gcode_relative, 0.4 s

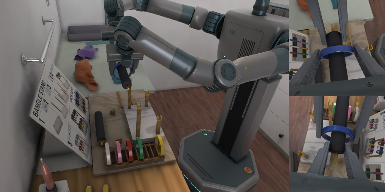R 699 -162 276, 19 57 -80, 95 -32 0, 35. L 709 -125 270, -19 -55 -82, -95 33 0, 79. Base. Camera 1072 590 682, -46 -69 -56, -85 53 4

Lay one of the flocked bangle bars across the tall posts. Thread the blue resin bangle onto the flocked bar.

T1 G91 G1 X0.0 Y0.0 Z0.0 A0.0 B0.0 C0.0 S0.9
T2 G91 G1 X-2.0 Y-5.5 Z-3.9 A0.0 B0.0 C0.0 S69.2
